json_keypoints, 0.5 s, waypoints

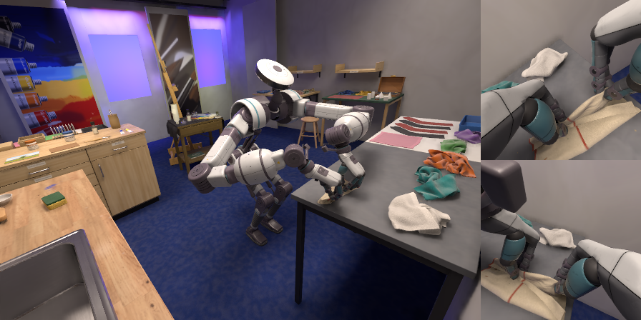R 726 -277 857, 5 37 -93, 99 12 10, 0, tips 21 47 154, 31 63 155, 6 60 154. L 722 -152 830, -19 0 -98, -98 -4 19, 0, tips 21 -43 153, 30 -61 154, 6 -59 152. Base. Camera 1107 -1068 1407, -72 57 -41, 65 76 -8
{"right": {"points": [720.4, -321.5, 968.2, 716.1, -277.8, 856.1, 735.9, -275.5, 858.0], "thumb": [21.5, 47.3, 154.2], "index": [31.0, 63.2, 155.1], "middle": [6.3, 60.2, 154.4]}, "left": {"points": [745.1, -151.7, 947.6, 712.5, -152.1, 831.7, 732.1, -151.4, 827.9], "thumb": [21.3, -42.9, 152.9], "index": [29.6, -60.9, 154.3], "middle": [6.3, -58.6, 152.1]}, "base": [0.0, 0.0, 0.000]}

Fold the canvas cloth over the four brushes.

{"right": {"points": [710.3, -321.6, 975.0, 706.1, -277.9, 862.9, 725.8, -275.5, 864.9], "thumb": [23.2, 68.4, 146.5], "index": [29.2, 49.2, 149.3], "middle": [6.7, 54.8, 151.5]}, "left": {"points": [724.9, -151.1, 965.6, 700.1, -151.3, 847.8, 719.9, -150.6, 845.3], "thumb": [23.4, -58.2, 148.0], "index": [28.8, -48.8, 150.0], "middle": [6.6, -58.6, 152.1]}}
